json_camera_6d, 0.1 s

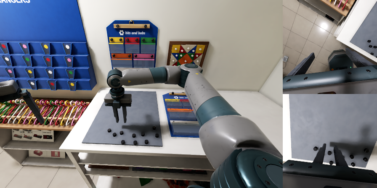R -114 148 647, 0 84 55, 100 2 -3, 32. L -446 122 406, 0 84 54, 82 -31 48, 128. Base. Head -35 33. Camera 1343, 0 -84 -55
{"right": {"position": [-0.114, 0.148, 0.647], "rotation": [0.035, -0.546, 0.837, 0.999, 0.017, -0.031], "gripper": 0.032}, "left": {"position": [-0.446, 0.122, 0.406], "rotation": [-0.575, -0.447, 0.686, 0.818, -0.312, 0.483], "gripper": 0.128}, "base": [0.000, 0.000, 0.000], "head": [-0.611, 0.575]}

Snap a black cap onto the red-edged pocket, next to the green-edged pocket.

{"right": {"position": [-0.165, 0.167, 0.631], "rotation": [0.035, -0.545, 0.838, 0.999, 0.022, -0.028], "gripper": 0.032}, "left": {"position": [-0.446, 0.122, 0.405], "rotation": [-0.575, -0.446, 0.686, 0.818, -0.311, 0.483], "gripper": 0.128}, "base": [0.000, 0.000, 0.000], "head": [-0.609, 0.576]}
